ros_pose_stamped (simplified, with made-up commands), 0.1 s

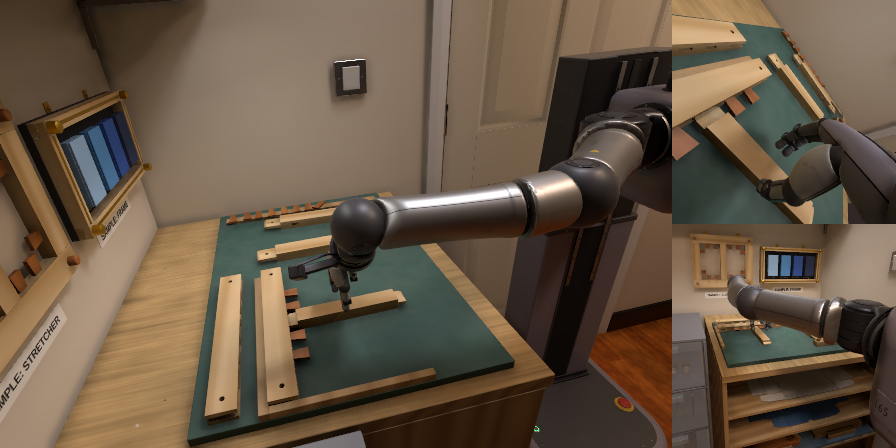R 132 -689 54, 1 0 -100, -100 0 -1, 40, tips 12 13 104, 20 66 106, 5 66 105, -8 34 55. Base. Camera 620 -771 449, -87 15 -46, 21 98 -8
pose: {position: {x: 0.1315, y: -0.6891, z: 0.0541}, orientation: {x: -0.706, y: 0.708, z: -0.004, w: 0.006}}
gripper: {position: 0.0404}
thumb: {thumb_x: 0.0125, thumb_y: 0.0129, thumb_z: 0.1041}
index: {index_x: 0.0197, index_y: 0.0658, index_z: 0.1057}
middle: {middle_x: 0.0052, middle_y: 0.0659, middle_z: 0.1054}
ring: {ring_x: -0.0082, ring_y: 0.0337, ring_z: 0.0555}
base: {forward: 0.0000, left: 0.0000, turn_left: 0.000}

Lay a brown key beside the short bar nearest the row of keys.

pose: {position: {x: 0.1309, y: -0.6887, z: 0.0541}, orientation: {x: -0.706, y: 0.708, z: -0.004, w: 0.006}}
gripper: {position: 0.0403}
thumb: {thumb_x: 0.0126, thumb_y: 0.0130, thumb_z: 0.1041}
index: {index_x: 0.0197, index_y: 0.0657, index_z: 0.1057}
middle: {middle_x: 0.0052, middle_y: 0.0654, middle_z: 0.1054}
ring: {ring_x: -0.0082, ring_y: 0.0338, ring_z: 0.0547}
base: {forward: 0.0002, left: -0.0002, turn_left: 0.000}
